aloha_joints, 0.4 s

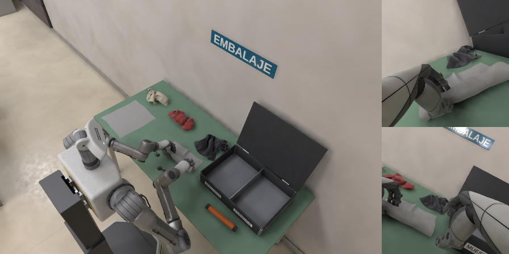R joints 16 30 -54 126 -20 -74 70, 538 -80 132, 38 18 -91, 92 0 39, 62, tips 12 12 134, 25 90 135, 7 90 136, -11 90 131. L joints 24 39 -61 109 -10 -59 90, 595 118 34, 25 -24 -94, -97 -7 -24, 28, tips 15 -27 134, 26 -71 135, 6 -72 135, -11 -71 132. Torso joints 790. Base. Camera -128 -791 1603, 47 47 -75, 73 -69 2
[0.415, 0.684, -1.067, 1.905, -0.179, -1.028, 1.563, 0.27, 0.015, -0.027, 0.134, 0.026, -0.071, 0.135, 0.006, -0.072, 0.135, -0.011, -0.071, 0.132, 0.276, 0.522, -0.946, 2.204, -0.354, -1.295, 1.224, 0.60, 0.012, 0.012, 0.134, 0.025, 0.090, 0.135, 0.007, 0.090, 0.136, -0.011, 0.090, 0.131, 0.790, 0.000, 0.000, 0.000]

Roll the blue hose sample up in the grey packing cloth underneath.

[0.568, 0.726, -1.064, 1.941, 0.298, -1.148, 1.440, 0.00, 0.017, -0.052, 0.128, 0.024, -0.056, 0.132, 0.006, -0.063, 0.132, -0.011, -0.066, 0.130, 0.242, 0.483, -0.969, 2.126, -0.484, -1.183, 1.274, 0.59, 0.012, 0.012, 0.134, 0.025, 0.090, 0.135, 0.007, 0.090, 0.136, -0.011, 0.090, 0.132, 0.790, 0.000, 0.000, 0.000]
